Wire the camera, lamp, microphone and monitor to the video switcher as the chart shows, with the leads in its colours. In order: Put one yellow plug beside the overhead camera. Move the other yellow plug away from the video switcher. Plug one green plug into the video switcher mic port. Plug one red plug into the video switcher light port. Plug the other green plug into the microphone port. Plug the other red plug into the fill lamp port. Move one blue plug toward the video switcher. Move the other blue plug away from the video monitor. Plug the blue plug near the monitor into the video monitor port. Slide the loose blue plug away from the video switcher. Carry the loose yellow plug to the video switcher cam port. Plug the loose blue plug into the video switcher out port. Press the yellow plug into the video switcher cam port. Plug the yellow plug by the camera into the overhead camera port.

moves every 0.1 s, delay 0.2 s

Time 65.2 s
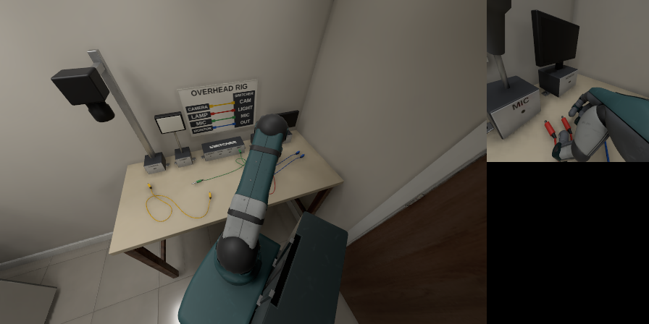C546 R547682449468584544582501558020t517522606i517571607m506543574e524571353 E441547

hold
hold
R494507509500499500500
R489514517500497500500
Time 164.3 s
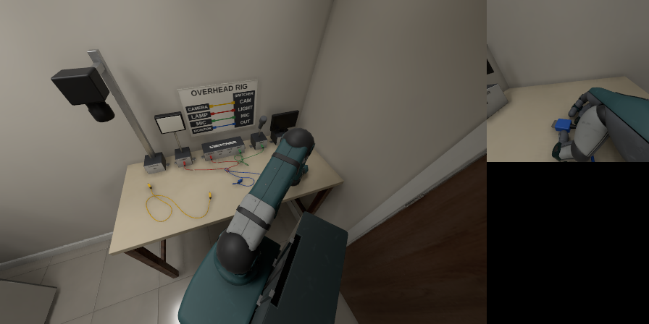C546 R586691426487562578599500517019t517523607i517570607m506543574e545580349 E441547

Rm500500501
hold
Rt501505500i501495501
hold
Ri500495500
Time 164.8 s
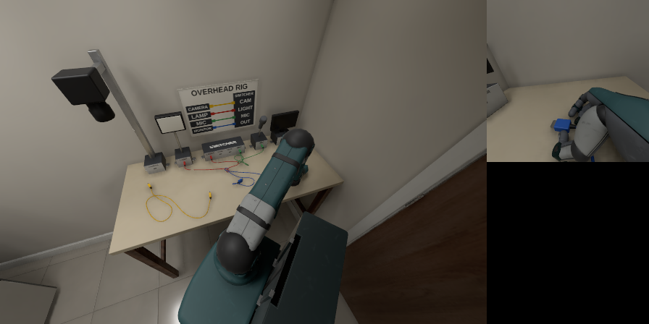C546 R586691426487562577599500517019t517523607i517570607m506543574e545580349 E441547

Rt500501500i500494500
Rt499497500i500495500
Ri501495500
Ri501494500
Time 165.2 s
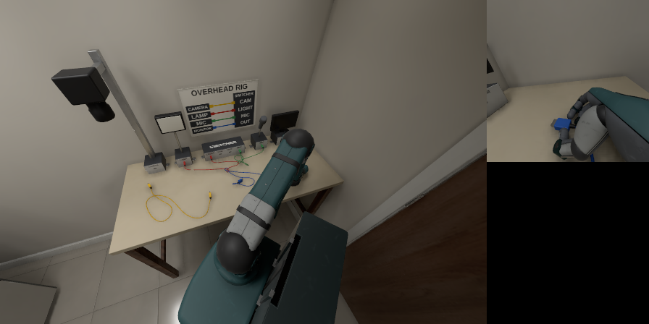C546 R586691426487562577599500517011t517527607i518563608m506543574e545580349 E441547

Ri501494500
Ri500494500
Rt501504499i501496498
Rt501513496i502490493m500501498
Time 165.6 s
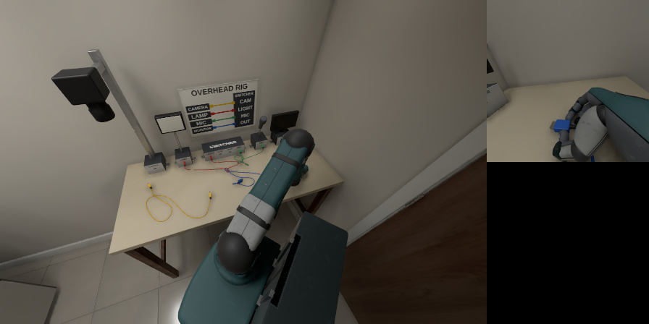C546 R586691426487562577599500517011t517524607i519557609m506543574e545580349 E441547

Rt502520492i504484488m500500497
Rt502522490i504480486m500500497
Rt502521489m500500497
Rt501521488m500500497
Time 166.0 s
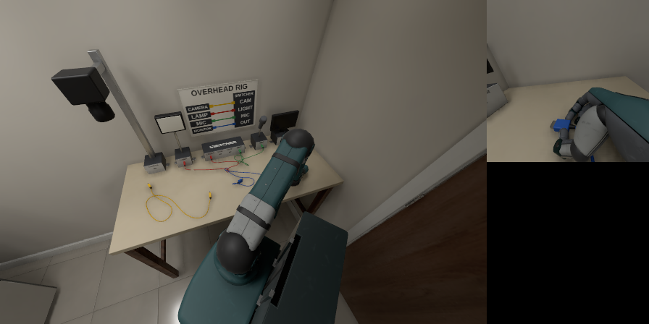C546 R586691426487562577599500517008t518528608i518558609m506543572e545580349 E441547

Rm500500497
hold
R499500501m500500497
R499489502
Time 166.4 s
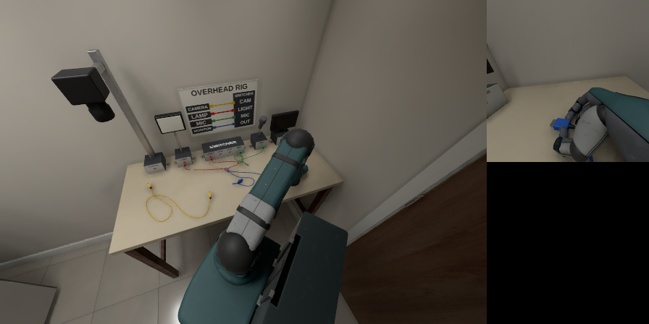C546 R586691426487562578599500517007t519529609i519558610m506543568e545580349 E441547

R499475505500499500500m500500497
R499468514500498499500t500516490i504481487m500500497
R498470526500496499500t500511492i503484490
R496478540500495498500t499508494i502487492m500501498
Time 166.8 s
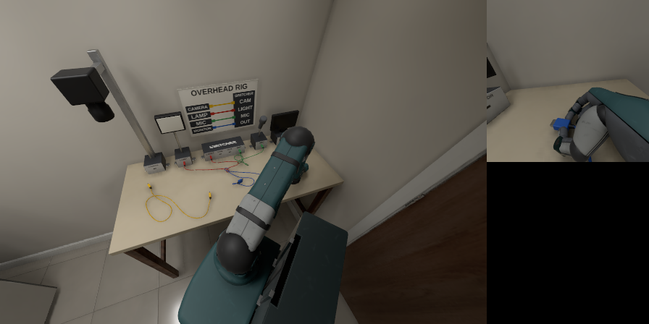C546 R585682429486562577598499518007t519529609i518558610m506543564e542574347 E441547

R496484549501494497500
R495488552501494497500t499510494i503486492m500501499
R495491551501494497500t499512492i504484490
R495498546501495498500t499514491i504483489m500501500
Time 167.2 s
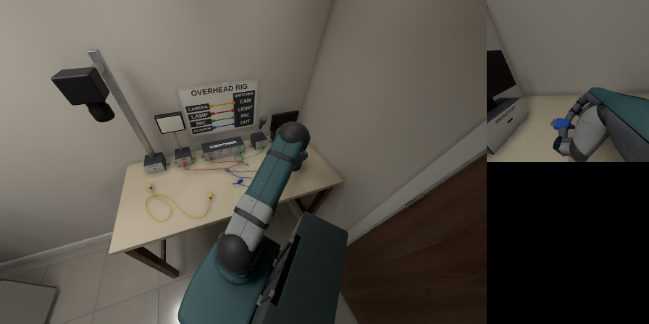C546 R584675445482562577597496525008t519529609i518558610m506544562e539577351 E441547

R495506539501496498500t499516490i504481487
R496515528500497499500t500518489i505479486
R496521519500498499500t500520487i505478484
R497515509
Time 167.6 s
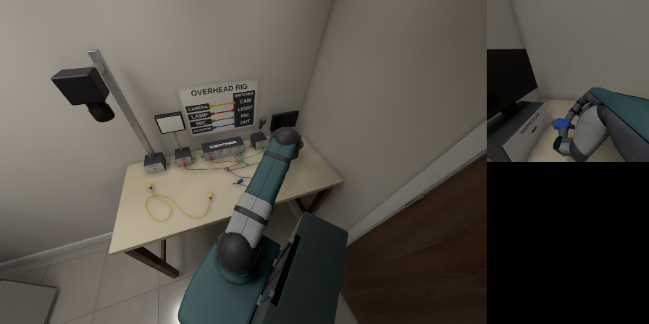C546 R581675464479562576594493532008t520529609i518558610m506545562e537587357 E441547

Rt499518488i505479485
Rt499516490i504481487
Rt498511492i503484490m500500499
Rt498508494i503487492
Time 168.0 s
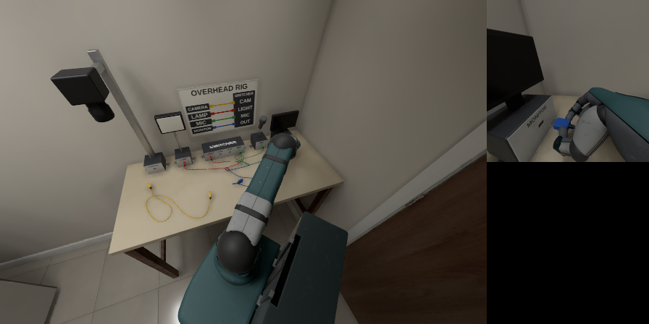C546 R580680467478562575594493533008t520529609i518559610m506545562e537592358 E441547

hold
R500500500m500500501
hold
hold
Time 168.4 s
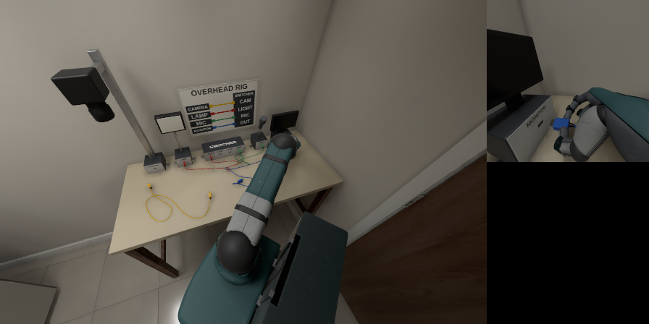C546 R580680467478562575594493533008t518529608i524558610m506545561e537592358 E441547

R500500500
hold
Rt502508495i497487492
hold
